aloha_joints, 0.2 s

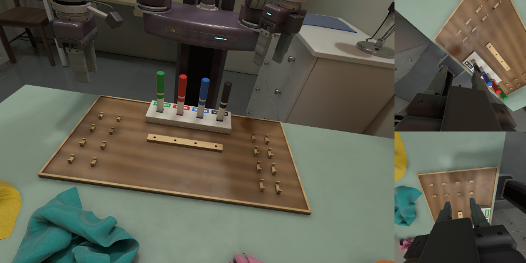R joints 7 24 23 89 -1 43 76, 478 -242 190, 1 -1 -100, -99 -13 0, 45. L joints 2 -4 28 113 1 43 33, 356 200 250, 0 -1 -100, 58 -81 0, 60. Torso joints 717. Base. Camera 941 51 465, -75 -1 -66, -12 99 12
[0.044, -0.071, 0.491, 1.972, 0.009, 0.749, 0.569, 0.63, 0.124, 0.427, 0.401, 1.550, -0.009, 0.755, 1.321, 0.47, 0.717, 0.000, 0.000, 0.000]

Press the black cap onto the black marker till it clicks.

done
